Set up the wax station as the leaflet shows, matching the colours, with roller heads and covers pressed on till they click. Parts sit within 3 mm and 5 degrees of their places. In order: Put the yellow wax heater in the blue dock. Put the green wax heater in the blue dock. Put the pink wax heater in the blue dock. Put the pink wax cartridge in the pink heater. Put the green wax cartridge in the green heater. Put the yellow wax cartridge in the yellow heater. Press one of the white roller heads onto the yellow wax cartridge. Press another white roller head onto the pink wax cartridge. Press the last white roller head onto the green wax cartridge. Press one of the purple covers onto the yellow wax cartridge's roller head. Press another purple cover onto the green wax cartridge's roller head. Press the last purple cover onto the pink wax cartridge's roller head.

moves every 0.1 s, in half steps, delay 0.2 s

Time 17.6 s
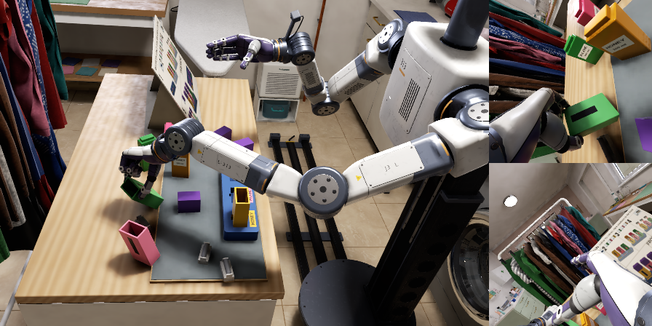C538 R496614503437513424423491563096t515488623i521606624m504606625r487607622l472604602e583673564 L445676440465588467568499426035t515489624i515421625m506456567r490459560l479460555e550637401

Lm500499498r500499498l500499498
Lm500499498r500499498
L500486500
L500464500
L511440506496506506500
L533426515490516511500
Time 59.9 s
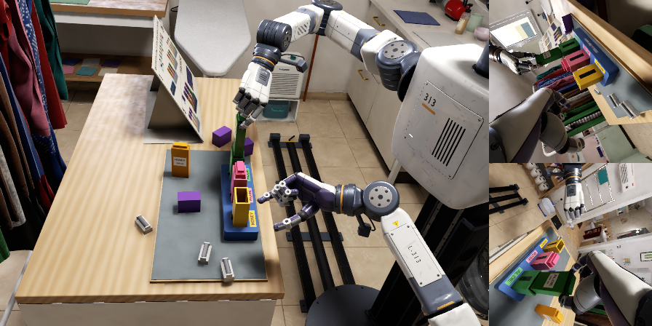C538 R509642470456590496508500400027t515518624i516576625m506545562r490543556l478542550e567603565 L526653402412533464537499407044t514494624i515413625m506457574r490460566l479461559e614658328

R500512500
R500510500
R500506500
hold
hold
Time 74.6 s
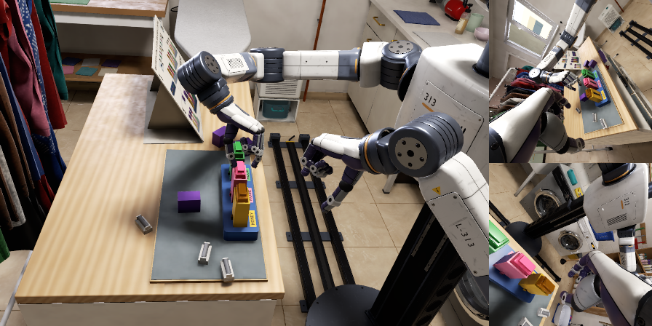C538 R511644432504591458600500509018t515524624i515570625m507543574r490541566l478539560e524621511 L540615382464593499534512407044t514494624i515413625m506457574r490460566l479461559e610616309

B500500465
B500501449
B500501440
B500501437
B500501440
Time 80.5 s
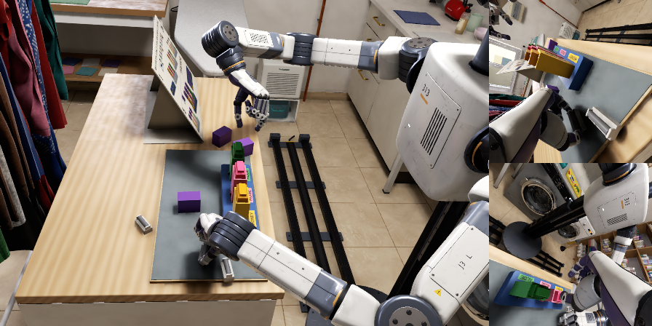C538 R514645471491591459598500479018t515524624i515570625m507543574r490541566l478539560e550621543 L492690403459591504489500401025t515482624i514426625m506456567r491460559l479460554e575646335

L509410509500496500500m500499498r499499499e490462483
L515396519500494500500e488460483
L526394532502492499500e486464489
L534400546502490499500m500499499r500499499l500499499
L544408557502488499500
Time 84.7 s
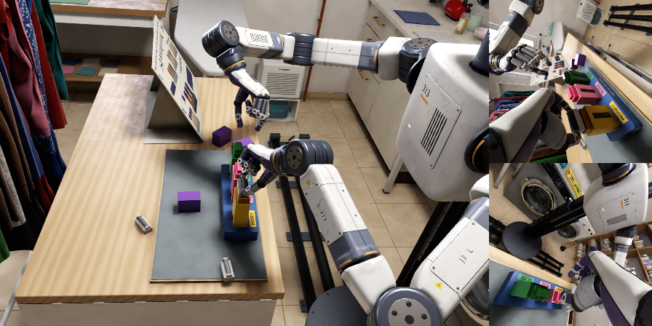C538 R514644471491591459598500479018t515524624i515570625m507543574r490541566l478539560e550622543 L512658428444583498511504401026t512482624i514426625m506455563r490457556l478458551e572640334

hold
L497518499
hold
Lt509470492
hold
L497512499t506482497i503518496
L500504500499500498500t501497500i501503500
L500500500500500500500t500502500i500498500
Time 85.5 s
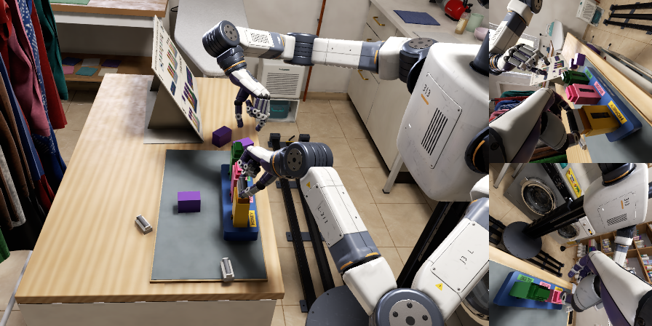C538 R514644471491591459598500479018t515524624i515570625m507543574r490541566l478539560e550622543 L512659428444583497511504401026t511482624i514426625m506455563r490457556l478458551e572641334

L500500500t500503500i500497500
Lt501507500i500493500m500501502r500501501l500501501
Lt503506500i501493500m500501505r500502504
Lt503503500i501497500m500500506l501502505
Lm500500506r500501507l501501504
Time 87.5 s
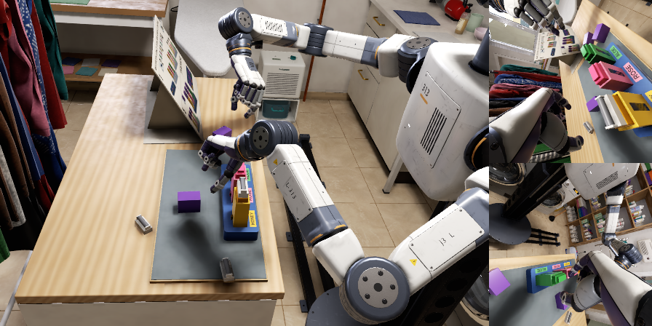C538 R508643489469592475566502425018t515524624i515570625m507543574r490541566l478539560e566619562 L484657428453586480541502409038t514490624i515417625m506456574r490460566l479461559e560637350

R490496531502540499500 L393564501501476497500
R489496529502538499500 L403574500501476497500
R489498529502538499500 L414580500500476500500
R490496531500538500500 L436582500500480500500
R489496534500538500500 L463572501500486500500
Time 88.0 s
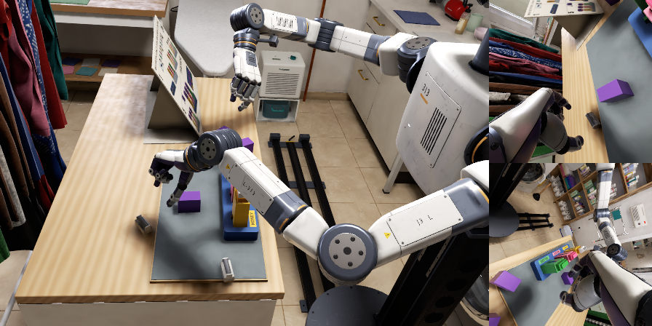C538 R505642496464592487540502408018t515524624i515570625m507543574r490541566l478539560e574617568 L461672428461588473558501418039t514490624i515417625m506456574r490460566l479461559e553638369

R488496536502540499500 L483550501500492500500
R488496536502538499500
R487498534502532499500 L499506498
R490498531500526500500
R492500521500516500500
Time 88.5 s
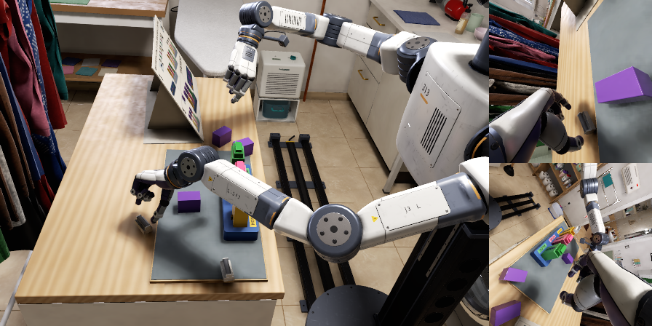C538 R502642506462593501506503400018t515524624i515570625m507543574r490541566l478539560e581614572 L454684428464588469565500424039t514490624i515417625m506456574r490460566l479461559e553639376

R496500511
hold
hold
hold
L495518498
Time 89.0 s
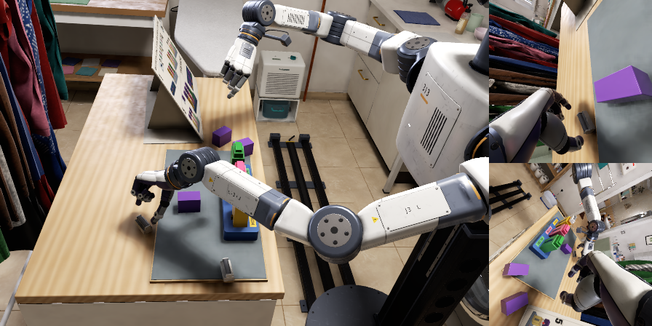C538 R501642509463593503499503400018t515524624i515570625m507543574r490541566l478539560e582614573 L454684428463588469565500424039t514490624i515417625m506456574r490460566l479461559e553639376

L490536493
R500500500 L489542494
L490534493
L494520496
hold
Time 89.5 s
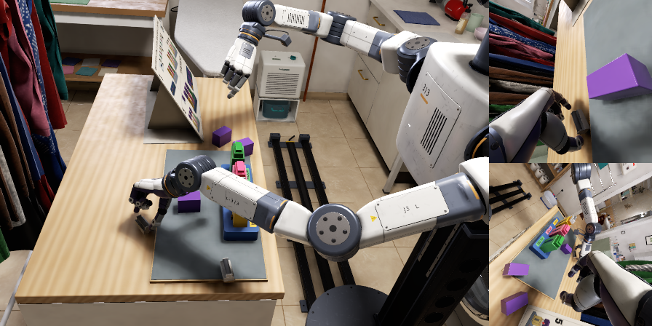C538 R501642509463593503499503400018t515524624i515570625m507543574r490541566l478539560e582614573 L452691427464588469565500424039t514490624i515417625m506456574r490460566l479461559e553641379

hold
Lt500494500i500505500
hold
Li500505500
Lt501496500i500505500
Li500505500
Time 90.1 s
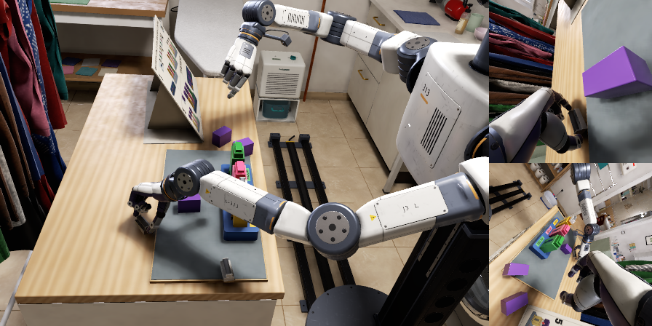C538 R501641509463593503499503400018t515524624i515570625m507543574r490541566l478539560e583614573 L452692426464588469565500424031t514485624i515421625m506456574r490460566l479461559e553641380

Lt500497500i500505500
Lt500496500i501505500r500500499
Lt501484498i502515497m500500498r500500497l500499498
Lt502474494i503525493m500500497l500500497
Lt502472493i503527492m500500497r500500497l501500497
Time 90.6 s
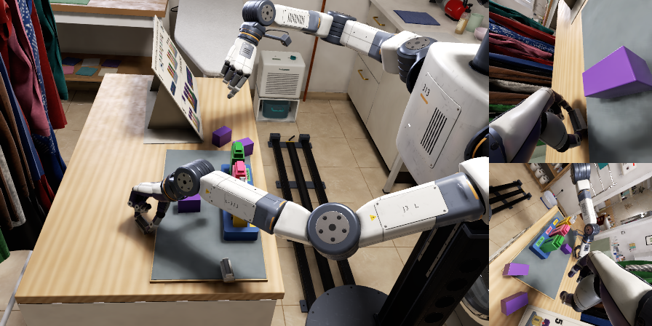C538 R501641509463593503499503400018t515524624i515570625m507543574r490541566l478539560e583614573 L452692426463588469565500424028t515484624i515425626m506456574r490460566l479461559e553641380

Lt502470492i503528492m500500497r500500497l501499498
Lm500500497r500500497l501499498
Lm500500497r500500497l500500498
Lm500500497r500500497l500500498
hold
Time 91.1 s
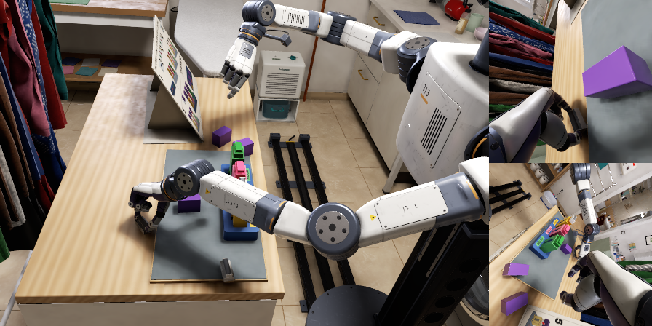C538 R501641509463593503499503400018t515524624i515570625m507543574r490541566l478539560e583614573 L452692426464588469565500424025t515482624i514426625m506456567r491460559l479460554e553641380

Lm500500497r499499497l500499498
L500488500
L500466500500502500500e493484484
Re501494502 L507440501500504500500m500499498r500499499l500499499
L517420503500508500500
L532408512500514500500
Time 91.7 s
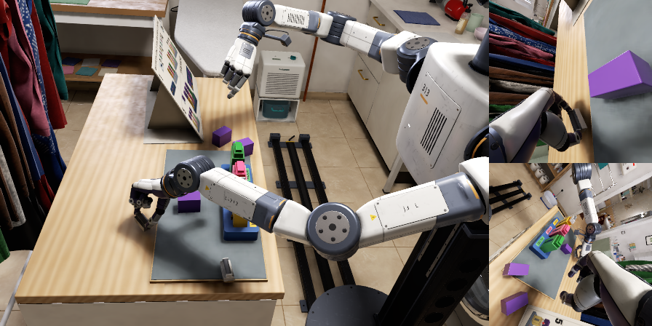C538 R501642509462593503499503400018t515524624i515570625m507543574r490541566l478539560e582614573 L453684427463588470563500423026t515482624i514426625m506456563r490459557l478459551e552639377

L545406517500518500500r500499499
L561414523500520500500
L572424527500520500500
L580434530499522498500
L587444533499524498500
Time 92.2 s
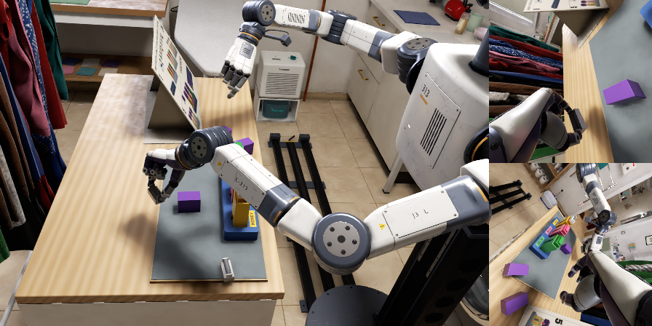C538 R501641509463593503499503400018t515524624i515570625m507543574r490541566l478539560e583613573 L464665431458587475552501415026t515482624i514426625m506455563r490458556l478458551e553635365

L593450535499526498500
L595460536500524500500e508494470
L599468538500526500500
L601474538499526498500
L602484539499528498500
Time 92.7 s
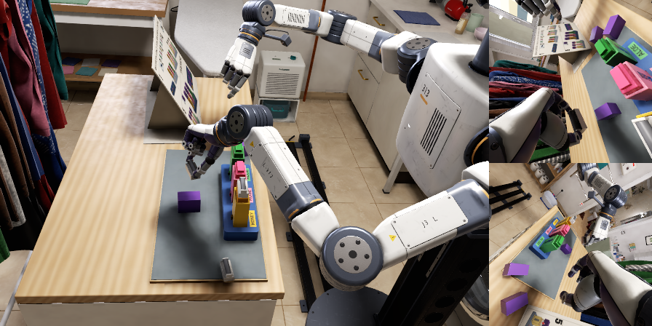C538 R501641509463593503499503400018t515524624i515570625m507543574r490541566l478539560e583613573 L489652441453587485531501405026t515482624i514426625m506455563r490458556l478458551e555634357

L599492538499528498500
L586506533499528498500
L564516524502524499500t501471492r500499500
L537518514502518499500
L516512506
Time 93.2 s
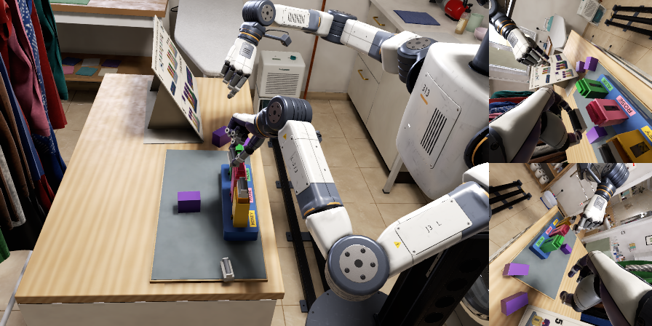C538 R501642509463593503499503400018t515524624i515570625m507543574r490541566l478539560e583613573 L508652448451587495511500401026t515482624i514426625m506455563r490457556l478458551e557637355

L505504502
hold
hold
hold
L500502500
L500506500502500499500
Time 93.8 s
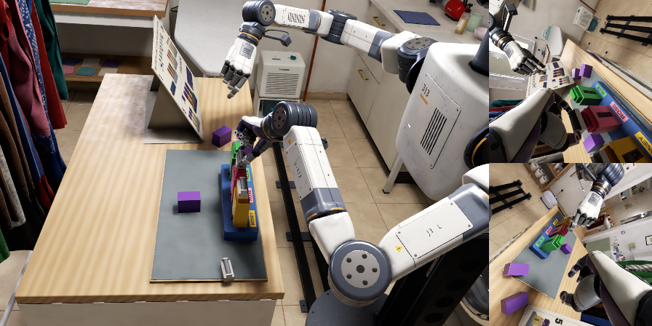C538 R501641509462593503499503400018t515524624i515570625m507543574r490541566l478539560e583613573 L511653449451587497507500400026t513481624i514426625m506455563r490457556l478458551e558638354

L501510502
L500512500502500499500
L500512500
L498512501
L498512501
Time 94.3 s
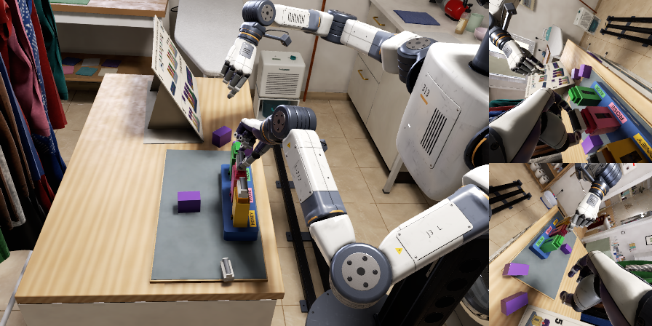C538 R501641509462593503499503400018t515524624i515570625m507543574r490541566l478539560e583613573 L511656449451587498507502400026t513481624i514426625m506455563r490457556l478458551e559639354

L500514500
L500516500
L500520500
L497524499
Lt507472493
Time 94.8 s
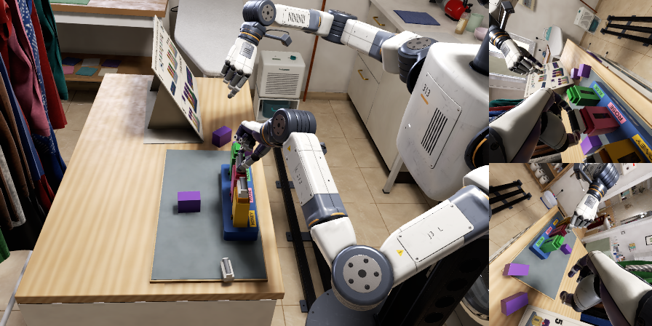C538 R501641509462593503499503400018t515524624i515570625m507543574r490541566l478539560e583613573 L511657450451587498507502400025t510481624i514426625m506455563r490457556l478458551e560640354

L499520498
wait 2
L499518498499500498500t509472493
L500514500501498502500
L502510499502498504500
L502504499502496505500
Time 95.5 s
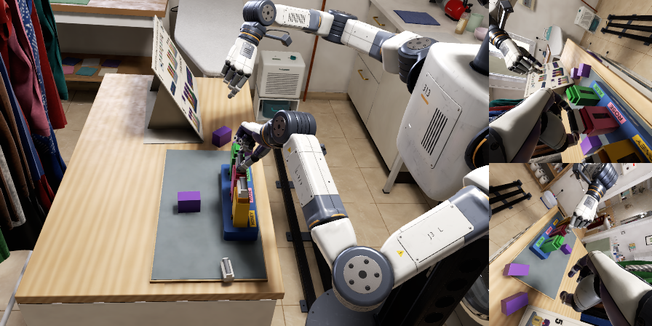C538 R501641509462593503499503400018t515524624i515570625m507543574r490541566l478539560e583613573 L510657450449586498508503400025t510481624i514426625m506455563r490457556l478458551e560641353

L502502499503496507500t510471493
L502502499503494512500
L504502500504494514500
L503506501503496512500
L503510501502498505500
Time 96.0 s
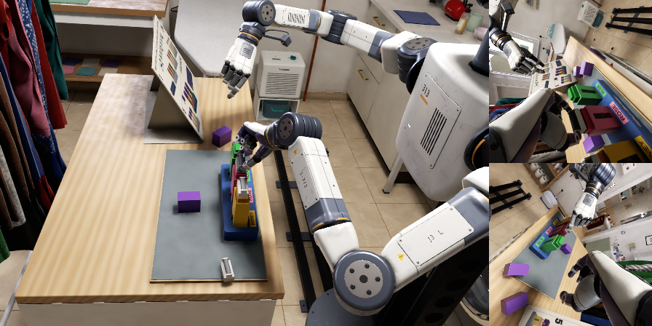C538 R501641509463593503499503400018t515524624i515570625m507543574r490541566l478539560e583613573 L511657449443582498511506401026t515482624i514426625m506455563r490457556l478458551e562643352

L500514500
L498518501
L498522501
L498524501
L498522501
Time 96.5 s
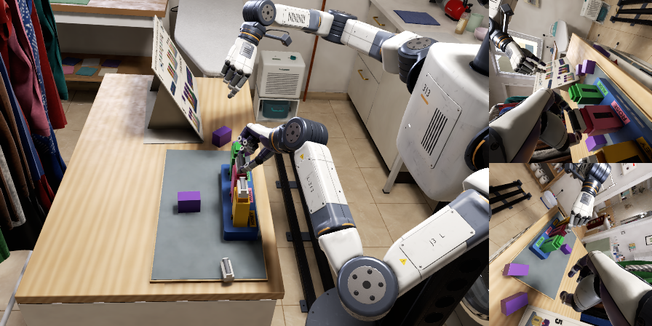C538 R501641509462593503499503400018t515524624i515570625m507543574r490541566l478539560e583613573 L511658449440580499512507401026t513482624i514426625m506455563r490457556l478458551e563645352

hold
hold
L497516499t508472493i505527492
L500508500499500498500t504487498i502513498
L500500500500500500500t500501500i499500500
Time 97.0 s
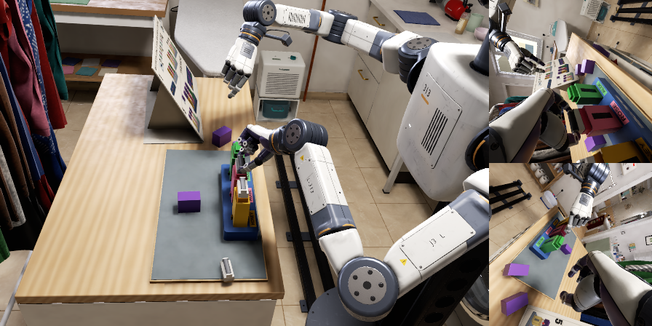C538 R501641509462593503499503400018t515524624i515570625m507543574r490541566l478539560e583613573 L511658450440580498512507401026t511481624i514426625m506455563r490457556l478458551e563645352

Lt500503500i499498500
Lt500504500i500496500
L500500500t502507500i501493500m500501503r500502502l500501502
Lt503505500i501495500m500501507r500503504l501503503
Lt503502500i501498500m500502507r500503504l500502505
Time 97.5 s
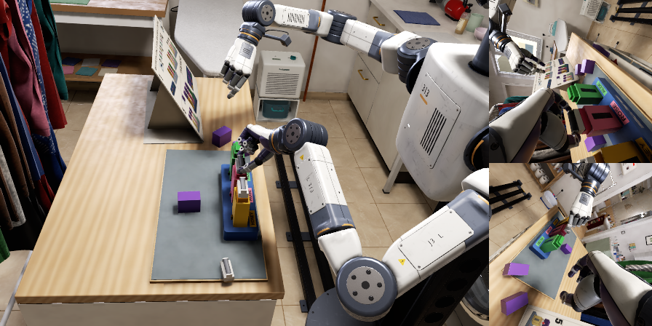C538 R501642509463593503499503400018t515524624i515570625m507543574r490541566l478539560e583613573 L511658450440580498512507401031t511485624i514422625m506455563r490457556l478458551e563645352

Lm500500506r500501506l500501503
Lm500500505l500500502
L503494501l501500502
L509482500r500500502
L513468500r500500502l500500502
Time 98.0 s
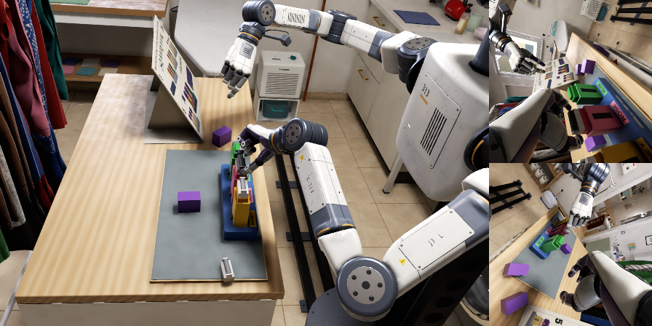C538 R501641509462593503499503400018t515524624i515570625m507543574r490541566l478539560e583613573 L511658450440580498512507401036t515489624i515418625m506457573r490460564l478461556e563645352

L518456501l500500502
L517444499t500505501i500495500
L508432494499498498500
L499430474499496494500
L491440442498496490500
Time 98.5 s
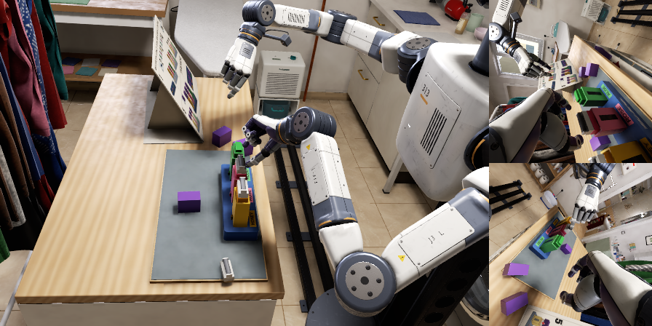C538 R501641509463593503499503400018t515524624i515570625m507543574r490541566l478539560e583613573 L514648449440580498512507401040t514491624i515416625m506457574r490460566l479461559e560640352

L489462413497496488500
L486486397499494487500
L487510394499494487500
L486528397499494487500
L486542401497494488500
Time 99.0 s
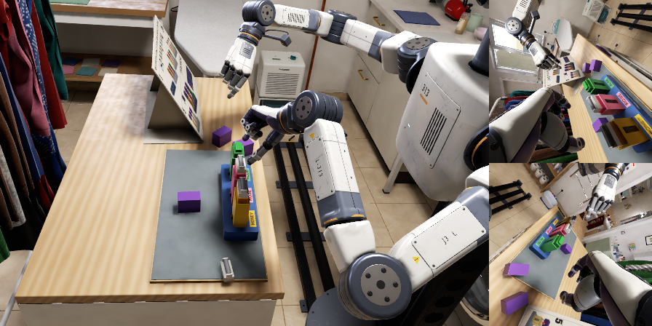C538 R501641509462593503499503400018t515524624i515570625m507543574r490541566l478539560e583613573 L512639429448585495517504402043t515494625i515413625m506457574r490460566l479461559e564633339

L486550407498496490500
L487560414499496489500
L489570419500496491500
L490580425500496491500
L492588435498496492500
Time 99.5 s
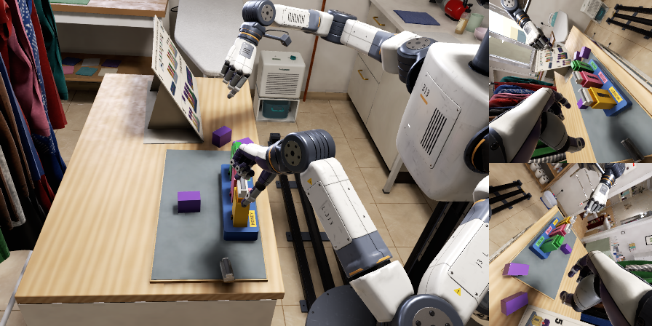C538 R501641509462593503499503400018t515524624i515570625m507543574r490541566l478539560e583613573 L510650409456589492521502402043t515494625i515413625m506457574r490460566l479461559e579636325

L492592449498496492500
L494596463499498494500
L497590475500498496500
L500578485
L499554494
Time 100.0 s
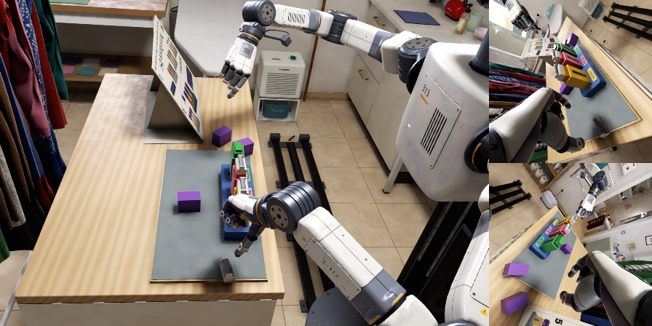C538 R501642509463593503499503400018t515524624i515570625m507543574r490541566l478539560e583613573 L508674395462592491524500403043t515494625i515413625m506457574r490460566l479461559e589642321

L499528498
hold
L500502500
hold
hold
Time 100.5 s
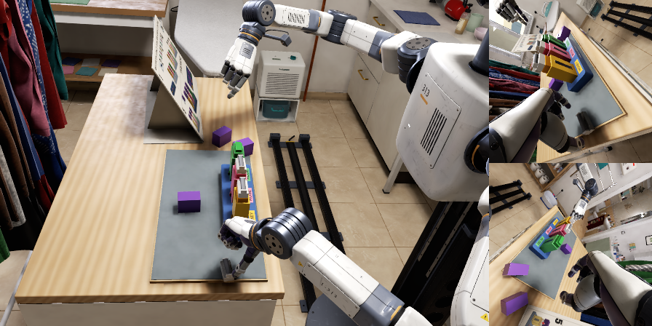C538 R501641509462593503499503400018t515524624i515570625m507543574r490541566l478539560e583613573 L508682394462592491524500403043t515494625i515413625m506457574r490460566l479461559e591644321

hold
L495518498499498498500t500498500i500504500
L488536499i500505500
L488544499i500505500
L490536498t500498500i500503500e500506504
L495520498
L497508499t500502500
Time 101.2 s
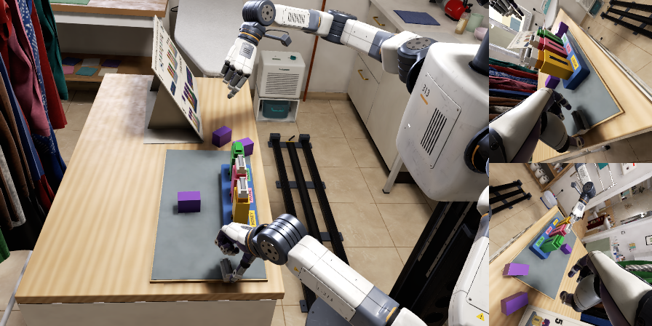C538 R501642509463593503499503400018t515524624i515570625m507543574r490541566l478539560e583613573 L506688393463592490525500403039t515492625i515419625m506457574r490460566l479461559e590646323

Lt501495499i501508499m500500499r500500499
Lt500498500i500505500m500499500r499500500
Lt500496500i500505500
Lt500496500i500504500m500500501r500500501
Li500505500
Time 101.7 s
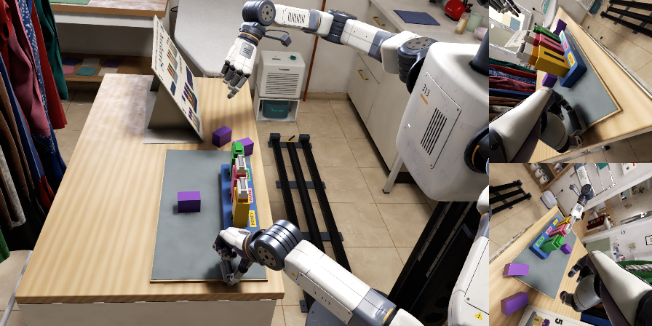C538 R501642509463593503499503400018t515524624i515570625m507543574r490541566l478539560e583613573 L506690393463592490525500403033t515488625i515425625m506456574r490460566l479461559e590646323

Lt500496500i500505500
Lt501491499i501509499m500500499r500500499
Lt501480496i502519495m500500497r500500497l500500497
Lt502470493i504527491l501500497
Lt502472493m500500497r500500497
Lt502470493i504529491m500500497r500500497l501499498
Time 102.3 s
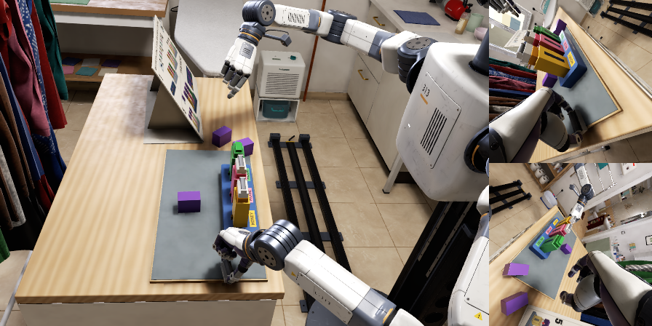C538 R501642509463593503499503400018t515524624i515570625m507543574r490541566l478539560e583613573 L506690393463592490525500403027t515485624i515428625m507456572r490460564l478461558e590646323

Li503529490m500500497r500500497l501499498
Lm500500497r500500497l500500498
Lm500500497r500500497l500500498
hold
L500486500m500500497r500499498l500499498
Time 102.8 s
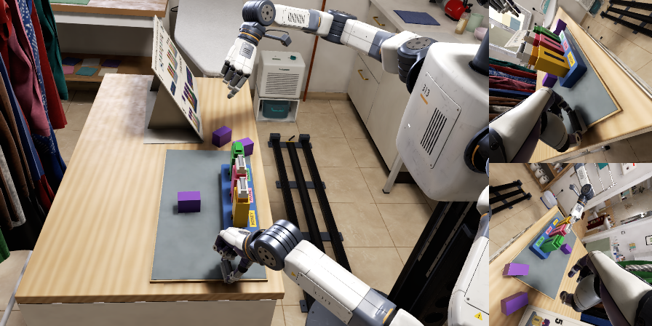C538 R501641509463593503499503400018t515524624i515570625m507543574r490541566l478539560e583613573 L506690393463592490525500403027t515484624i514429625m507456567r490460560l479460554e590646323

L500464500
L500434500
L500408500m500499498r500499499l500499499
L499392503
L499386507
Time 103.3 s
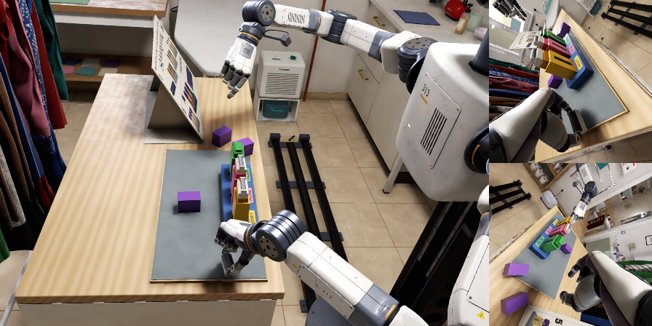C538 R501641509463593503499503400018t515524624i515570625m507543574r490541566l478539560e583613573 L506676393462592490525500403027t515484624i514429625m507456563r490459557l478459552e588642321

L500388524500502500500r499499499
L502396548500504500500
L503412573502506499500
L501428590502506499500
L503444602500506500500
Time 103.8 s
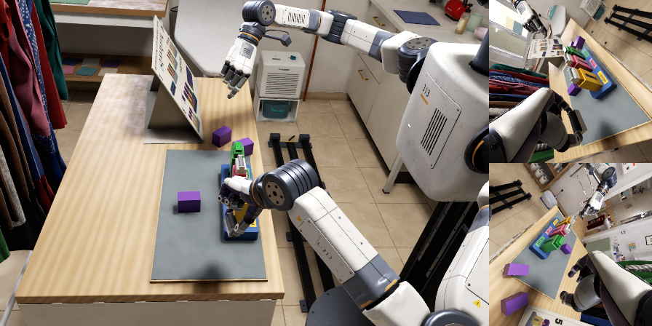C538 R501641509463593504499503400018t515524624i515570625m507543574r490541566l478539560e583613573 L506652402462592491523500403027t515484624i514429625m507455563r490458556l478458551e578634325

L503456608500504500500
L503468613500504500500
L504476615501506502500
L506486618501506502500
L506492618503506501500
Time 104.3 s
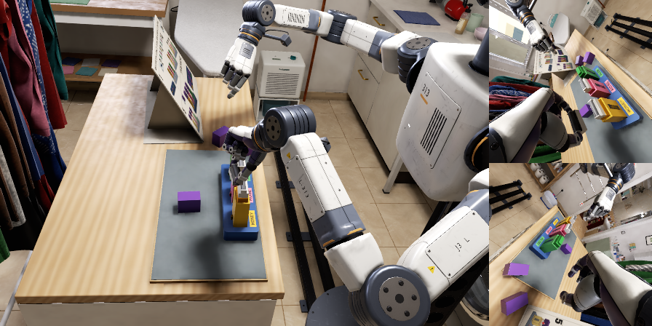C538 R501641509463593504499503400018t515524624i515570625m507543574r490541566l478539560e583613573 L507642428462592493518500402027t515484624i514429625m507455563r490458556l478458551e561631342

L504500619503506501500e458490585
L503508617503506501500
L504522610501506502500
L505536608501506502500
L504548586
